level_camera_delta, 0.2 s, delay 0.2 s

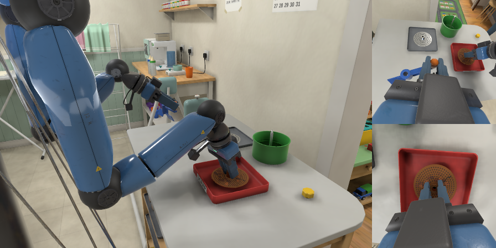R 128 440 660, 30 93 19, 53 0 -85, 21. L -50 281 850, 80 59 12, 15 0 -99, 19. Base. Camera 476, -1 39 92, 100 2 0

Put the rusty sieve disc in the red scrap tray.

R499512500500500500479 L500500500500500500481 B500500500
